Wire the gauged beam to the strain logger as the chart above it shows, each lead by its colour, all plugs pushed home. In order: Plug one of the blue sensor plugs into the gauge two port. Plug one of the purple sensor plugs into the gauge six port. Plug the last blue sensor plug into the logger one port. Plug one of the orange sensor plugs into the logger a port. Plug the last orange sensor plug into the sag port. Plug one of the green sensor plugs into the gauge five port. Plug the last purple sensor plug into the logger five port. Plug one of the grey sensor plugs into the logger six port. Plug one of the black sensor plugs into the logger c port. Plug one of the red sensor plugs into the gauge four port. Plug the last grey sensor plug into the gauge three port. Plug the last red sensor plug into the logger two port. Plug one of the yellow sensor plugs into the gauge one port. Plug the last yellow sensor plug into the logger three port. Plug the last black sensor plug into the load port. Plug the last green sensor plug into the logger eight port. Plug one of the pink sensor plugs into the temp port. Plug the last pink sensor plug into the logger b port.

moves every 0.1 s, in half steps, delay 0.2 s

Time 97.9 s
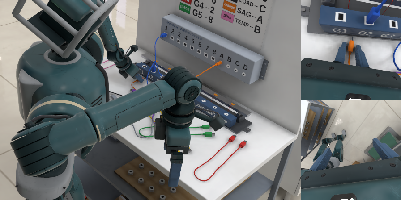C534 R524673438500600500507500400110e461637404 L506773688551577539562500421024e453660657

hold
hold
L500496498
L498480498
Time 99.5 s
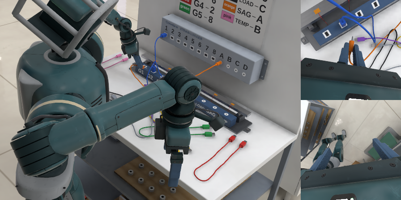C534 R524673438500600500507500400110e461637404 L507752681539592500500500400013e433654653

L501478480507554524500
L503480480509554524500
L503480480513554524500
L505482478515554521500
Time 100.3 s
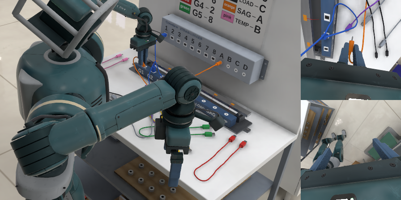C534 R524673438500600500507500400110e461637404 L509743671503600498427501432013e440657655

L513486477521554513500
L513486477522554509500
L513488479524554507500
L515488477526554505500
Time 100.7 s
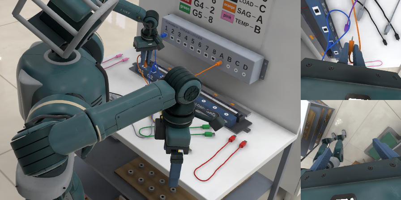C534 R524673438500600500507500400110e461637404 L511740667495599514406500467013e443659656

L517490477524554501500
L517490477524556499500
L517492477524556497500
L519492477524554493500
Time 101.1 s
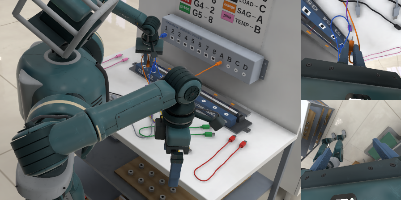C534 R524673438500600500507500400110e461637404 L514738662503595532400500507013e444658656

L519492477524554491500
L519490475522556489500
L521492475522556487500
L523494473519554485500
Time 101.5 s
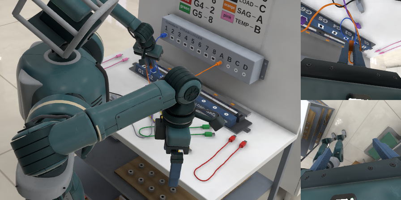C534 R524673438500600500507500400110e461637404 L518736658523587543411501546013e442653654

L525494473517554483500
L527492473515556481500
L529494471515556481500
L535494467513552479500
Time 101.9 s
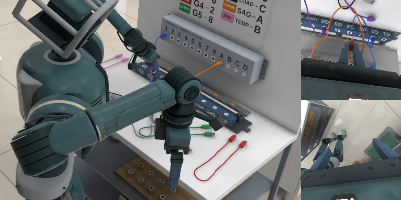C534 R524673438500600500507500400110e461637404 L523735652550577540437501577013e439649652

L544494458509546482500e483542515
L560494452505536486500e499568526
L580494445504518492500e537588537
L594496442e573606537
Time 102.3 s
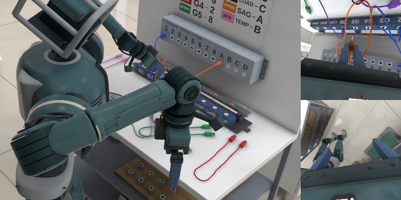C534 R524673438500600500507500400110e461637404 L532733644571566524469500595013e434652653

L600502446e585630531
L604506456
L609510468
L609516478500498498500
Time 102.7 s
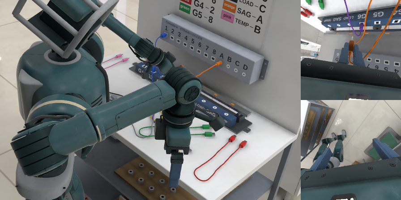C534 R524673438500600500507500400110e461637404 L552734633574565520474500596013e447674660

L610524486
L606534490
L590546495
L566552498
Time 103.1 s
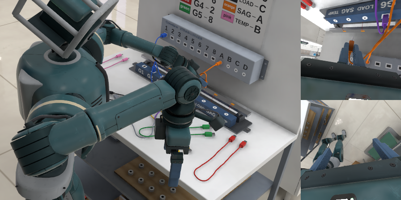C534 R524673438500600500507500400110e461637404 L575738628574564520473500596013e467700656

L534552501
L510544502
L498524500
L498506502498500500500
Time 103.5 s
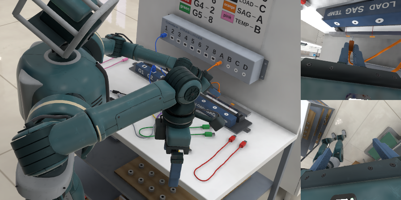C534 R524673438500600500507500400110e461637404 L587749627574564521473500596013e478711649

L500500502
hold
hold
hold
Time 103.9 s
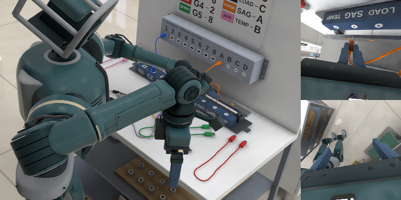C534 R524673438500600500507500400110e461637404 L587750627574564520473500596013e478711648

L498516498500500504500
L498532498500500506500
L500532498
L500520500500500502500
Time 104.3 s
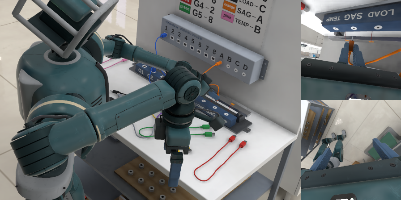C534 R524673438500600500507500400110e461637404 L586753627573566520473500596013e478712648

L500512500
L500510500
L500510500
L500510500
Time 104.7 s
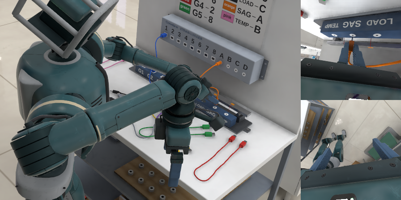C534 R524673438500600500507500400110e461637404 L586757626572567520473499596013e478713647

hold
hold
hold
L500508500
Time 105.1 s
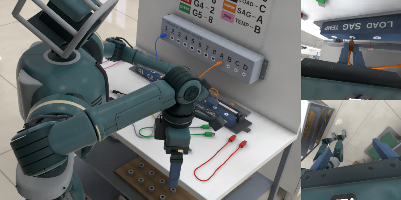C534 R524673438500600500507500400110e461637404 L586758626572566520474500596013e478714647

L500512500
L500516500
L500520502
L500518502
L500522502
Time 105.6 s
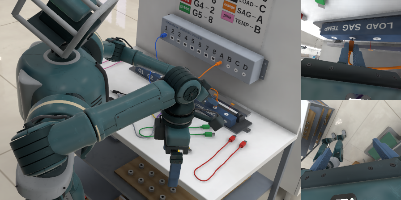C534 R524673438500600500507500400110e461637404 L586759626572566520473499596013e478714647

L500526502
L500528502
L500528502
hold
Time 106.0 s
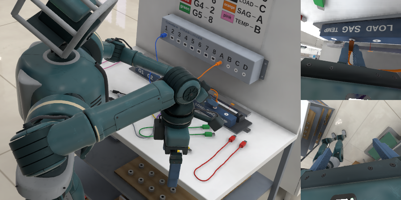C534 R524673438500600500507500400110e461637404 L586760626573565520474500596013e478715647

hold
L500512500498500504512
L500504500
L500498500
hold
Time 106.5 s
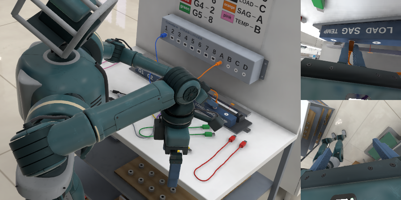C534 R524673438500600500507500400110e461637404 L586761626573565520474500596015e478715647

hold
hold
L502500502
hold
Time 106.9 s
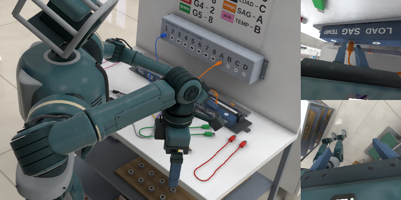C534 R524673438500600500507500400110e461637404 L586761626572566520474500596025e478715647

hold
hold
L486488495
L472474491
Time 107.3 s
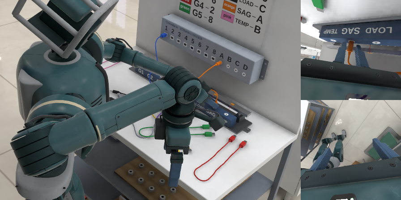C534 R524673438500600500507500400110e461637404 L586761627572566520474500596025e478715647

L458456488
L451444482500498502500
L443438476496490510500
L439440476495482520500
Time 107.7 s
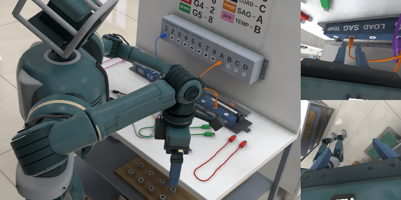C534 R524673438500600500507500400110e461637404 L579754624572566520473500596025e475712650

L428450489491476526500
L416462505487472528525
L411472519485470531500
L409480527483470531500
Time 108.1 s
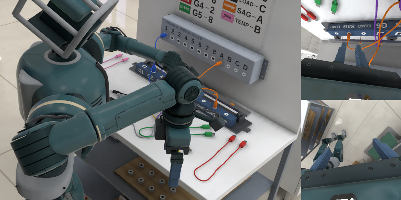C534 R525673438500600500507500400110e461637404 L565742621559577525461500592025e473706652

L407488533483470529500
L407496535483472527500
L415504535481474525500
L425512533481476523500
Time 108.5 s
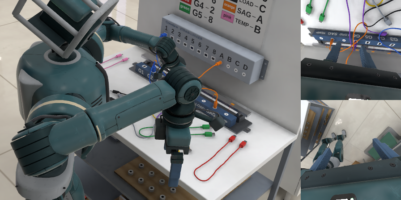C534 R524673438500600500507500400110e461637404 L546738627536590526442500582050e467698657

L447522524487482517500
L469526515492488510500
L486520509
L496508504498498502500
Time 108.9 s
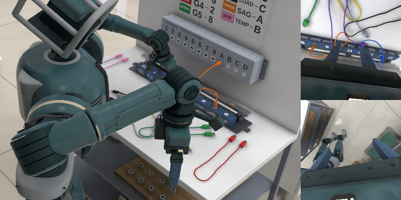C534 R524673438500600500507500400110e461637404 L532741633520596519430500572050e456687660

hold
hold
L506504508494480500484
L513510516490460500500
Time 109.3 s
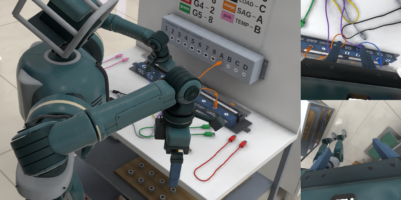C534 R524673438500600500507500400110e461637404 L531743634518597519429500571050e455686660

L515514521488452500500
L513514522486452501500
L513512522486452501500
L515512521488452502500
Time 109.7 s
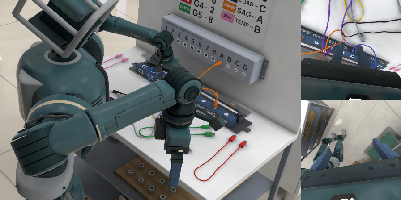C534 R524673438500600500507500400110e461637404 L534745637513598516413503549034e458689659

L515514519488452502500
L515514519488452500500
L515512519488452500500
L515512519488452500500
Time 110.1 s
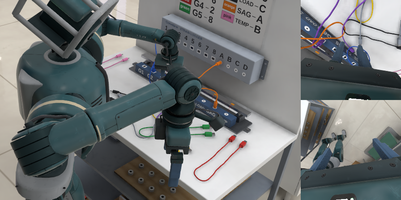C534 R524673438500600500507500400110e461637404 L537748641506599510401504515034e461693658

L515512519488452500500
L515512519488452500500
L517512519488452500500
L517514517488454500496
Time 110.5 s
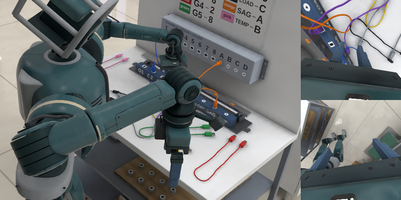C534 R524673438500600500507500400110e461637404 L540750645502600503402503479034e464696657

L517524515490466498500
L516536511494480498500
L514542509496486498500
L514540509496488498500
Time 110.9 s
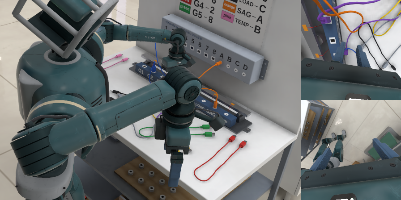C534 R524673438500600500507500400110e461637404 L543755649502600496413500451030e466699656

L510524506498492498500
L504508502
L500500500
hold
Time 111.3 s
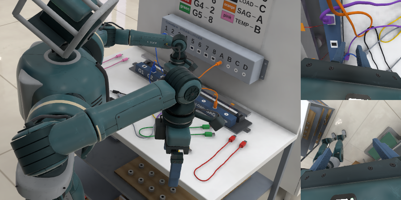C534 R524673438500600500507500400110e461637404 L546761650503600494416499445030e468703655

L498504500500502500494
L494518504500514498500
L488534506500524498500
L490540506500520500500
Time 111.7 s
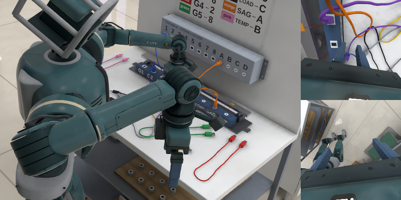C534 R524673438500600500507500400110e461637404 L546762650504600494415500447024e468703655

L496538504500512500500
L500534500
L500528500
L500516500
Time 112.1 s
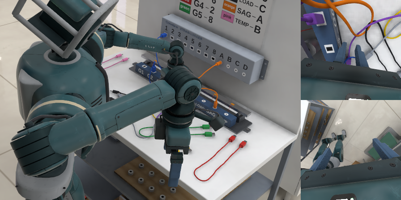C534 R524673438500600500507500400110e461637404 L544770651504600493409500458024e467704655

L500516500500500502500
hold
hold
L498512498
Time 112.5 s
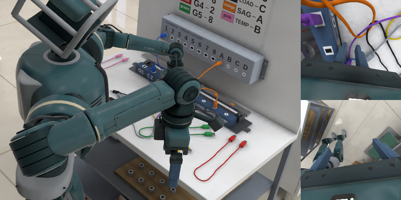C534 R524673438500600500507500400110e461637404 L544771651505600494409502458023e467705654

L496510496498500504477
hold
L498508496
hold
hold
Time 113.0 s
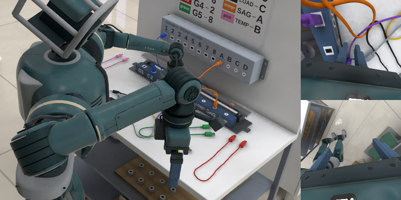C534 R524673438500600500507500400110e461637404 L544772651504600494409501458014e467705654

hold
L500498498
L496490490
L489480482502500500500
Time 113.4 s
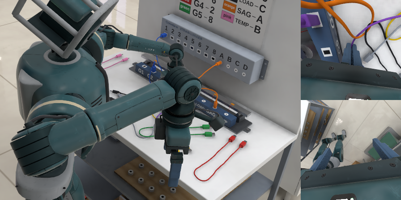C534 R524673438500600500507500400110e461637404 L544772651503600494409500458003e467705654

L487476476
L485476475502500502500
L477472471504500502500
L467468467506500502500
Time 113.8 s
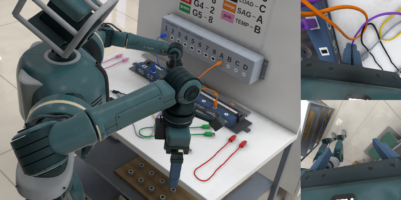C534 R524673438500600500507500400110e461637404 L542769648503600495409501458003e466703655

L459468464506500504500
L457470466504500504500
L457472478
L454474492500500502500
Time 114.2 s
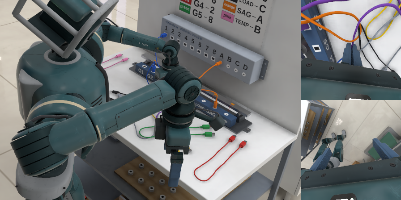C534 R524673438500600500507500400110e461637404 L536762641502600499409501458003e461698657

L450476500
L450478504
L455486518500502500500
L457492536500504500500
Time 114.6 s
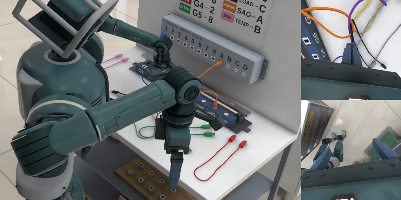C534 R524673438500600500507500400110e461637404 L526757638501600500410501457003e454687660

L458496546500506502500
L460498548500506502500
L471504541500506500500
L481510537500506500500
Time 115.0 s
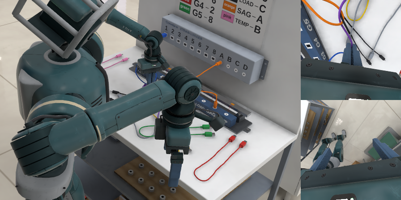C534 R524673438500600500507500400110e461637404 L516754645501600500409501459003e447672659

L485516535
L489518530500504502500
L498526508502504502500
L509534484504502500500
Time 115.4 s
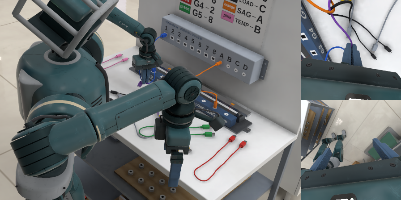C534 R524673438500600500507500400110e461637404 L512756653501600500407500463003e444666658

L515540471506500500500
L515540471506500502500
L515538471504500502500
L515532473504500502500
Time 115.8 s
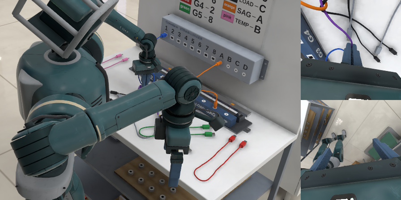C534 R524673438500600500507500400110e461637404 L513763652500600502407501464003e447671659

L513532475504498500500
L513530475504498500500
L507520484
hold
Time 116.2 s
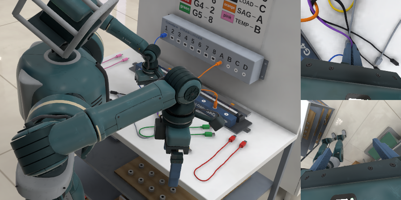C534 R524673438500600500507500400110e461637404 L516770646498600505407500464003e451682660

hold
hold
hold
hold
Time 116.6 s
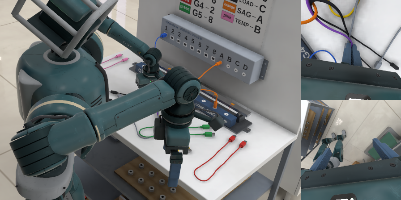C534 R524673438500600500507500400110e461637404 L516772644498600508407501463003e452685660

L500502502
L498492506498502500515
L498492508
hold
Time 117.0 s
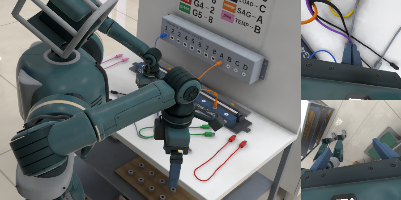C534 R524673438500600500507500400110e461637404 L516772644498600507407501464003e452685660

L500498502
L500494500500500502506
L500476500506500504500
L498458502514500505526
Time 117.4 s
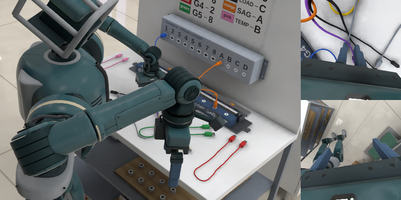C534 R524673438500600500507500400110e461637404 L516771645498600507407501464018e451683660

L495460514524498509500
L489472526532498513500
L487478532536500513500
L487480532534500513500
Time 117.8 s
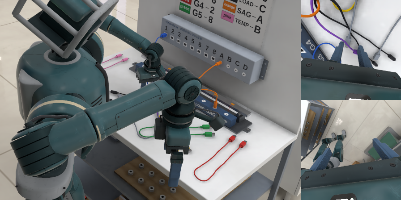C534 R524673438500600500507500400110e461637404 L516764647494598517407500464041e452683660

L493488520520498507500
L498496506508500504500
hold
L500500500500500500500
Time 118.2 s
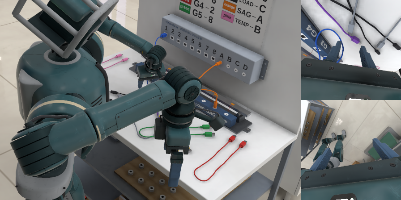C534 R524673438500600500507500400110e461637404 L513760652486592537407500464050e454688660

hold
L500500498500502500500
L506494494500508500500
L515488485502518502500
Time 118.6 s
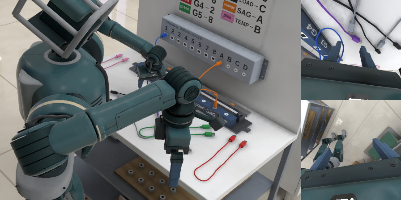C534 R524673438500600500507500400110e461637404 L513760653486591538407500464050e454689660

L531484473504530502500
L546484458506540502500
L558484450506548500500
L564486444508552500500
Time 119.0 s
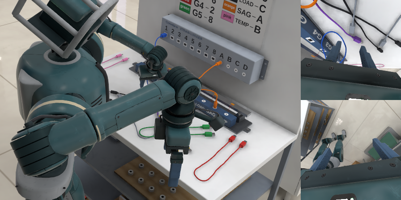C534 R524673438500600500507500400110e461637404 L517758649490591541403500476050e456691659

L568488439508552500500
L570490439508550500500
L572492439506550500500
L572494439506552498500
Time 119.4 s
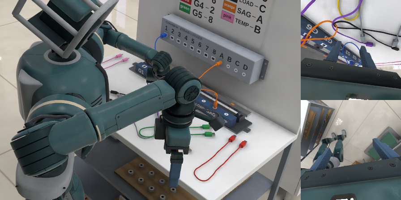C534 R524673438500600500507500400110e461637404 L530755638506589546401501513050e464702656

L570494439506552498500
L570496439506552496500
L570498441506552496500
L570500443506554496500
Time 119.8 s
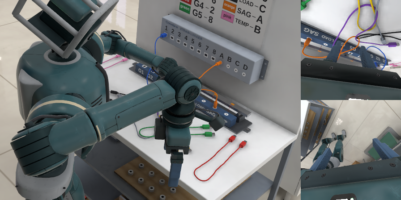C534 R524673438500600500507500400110e461637404 L545753625525587544413500549050e475709650

L568502445506554496500
L566506448506556494500
L560512454504556494500
L553518464502556494500
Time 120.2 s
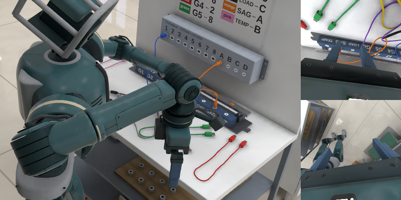C534 R524673438500600500507500400110e461637404 L560753612543584534438500579050e482712646

L539528479502552494500
L526538495502544494500
L516546503500526496500
L510544504
